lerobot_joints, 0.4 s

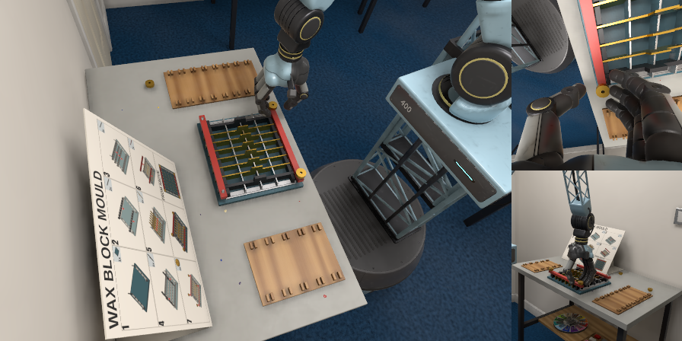R joints 72 31 37 137 -48 25 31, 397 -278 872, 0 0 -100, 90 -43 0, 41, tips 0 -31 176, 30 30 178, 0 33 179, -30 29 178. Torso joints 505. Camera 836 243 1610, -32 -40 -86, -88 46 11
{"j1.pos": 72.3, "j2.pos": 31.4, "j3.pos": 37.4, "j4.pos": 136.5, "j5.pos": -47.9, "j6.pos": 25.5, "j7.pos": 31.2, "grip.pos": 27, "thumb_x.pos": 0.0, "thumb_y.pos": -31.4, "thumb_z.pos": 175.6, "index_x.pos": 30.3, "index_y.pos": 29.6, "index_z.pos": 178.3, "middle_x.pos": 0.0, "middle_y.pos": 33.2, "middle_z.pos": 178.7, "ring_x.pos": -30.3, "ring_y.pos": 29.5, "ring_z.pos": 178.3, "t1.pos": 505.5}

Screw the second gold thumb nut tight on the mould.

{"j1.pos": 72.6, "j2.pos": 32.0, "j3.pos": 37.2, "j4.pos": 135.9, "j5.pos": -47.7, "j6.pos": 25.8, "j7.pos": 30.6, "grip.pos": 23, "thumb_x.pos": 0.0, "thumb_y.pos": -27.9, "thumb_z.pos": 175.6, "index_x.pos": 30.3, "index_y.pos": 25.1, "index_z.pos": 178.3, "middle_x.pos": 0.0, "middle_y.pos": 29.8, "middle_z.pos": 177.9, "ring_x.pos": -30.3, "ring_y.pos": 25.0, "ring_z.pos": 178.3, "t1.pos": 505.4}
